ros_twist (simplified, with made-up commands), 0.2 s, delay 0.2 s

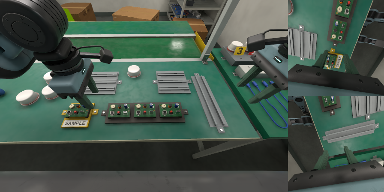R 423 -302 155, 1 0 -100, 100 1 1, 50. L 424 164 122, 0 -1 -100, -100 -1 0, 50. Base. Head 0 54. Camera 231 0 398, 58 0 -81, 0 -100 0

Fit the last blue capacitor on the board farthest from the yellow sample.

right_twist: {linear: {x: 0.000, y: 0.000, z: 0.000}, angular: {x: 0.00, y: 0.00, z: 0.00}}
right_gripper: {position: 0.050}
left_twist: {linear: {x: -0.019, y: 0.213, z: 0.045}, angular: {x: 0.02, y: -0.01, z: 0.00}}
left_gripper: {position: 0.050}
cmd_vel: {linear: {x: 0.000, y: 0.000}, angular: {z: 0.00}}
head: {pan: 0.00, tilt: 0.00}
